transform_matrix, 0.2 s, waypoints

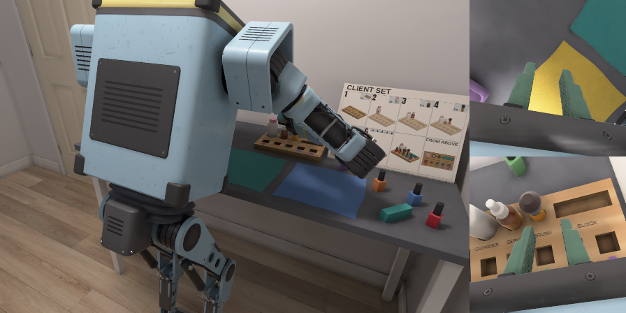R 468 -247 890, 70 -1 -72, -3 -100 -2, 33. L 366 124 995, 17 -36 -92, -91 -41 -1, 31. Base. Camera -608 -497 1314, 80 39 -45, 44 -90 1
right matrix: 0.715 -0.025 0.699 0.468 -0.030 -1.000 -0.005 -0.247 0.699 -0.017 -0.715 0.890; gripper: 0.033
left matrix: 0.376 -0.912 0.167 0.366 -0.839 -0.411 -0.357 0.124 0.394 -0.006 -0.919 0.995; gripper: 0.031
base: 0.000 0.000 0.000

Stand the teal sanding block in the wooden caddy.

right matrix: 0.808 -0.063 0.585 0.456 -0.062 -0.998 -0.021 -0.271 0.585 -0.019 -0.811 0.910
left matrix: 0.376 -0.912 0.166 0.366 -0.839 -0.411 -0.357 0.124 0.394 -0.005 -0.919 0.995
